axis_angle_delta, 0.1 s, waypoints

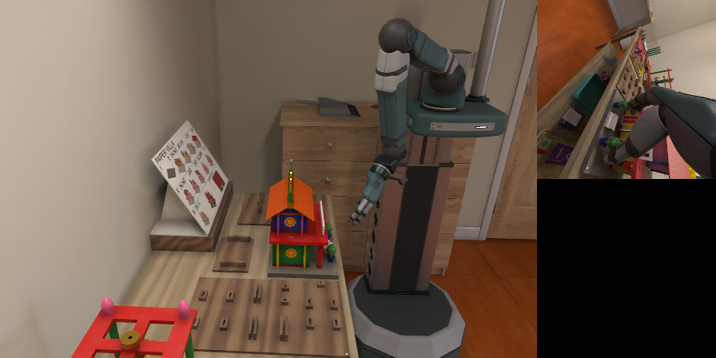R 312 -308 115, -11 -50 -86, 96 -27 3, 83, tips 15 -2 125, 21 95 126, 4 96 125. Base. Camera 1427 -537 745, -91 -4 -42, -4 100 -1

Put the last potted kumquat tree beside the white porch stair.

done
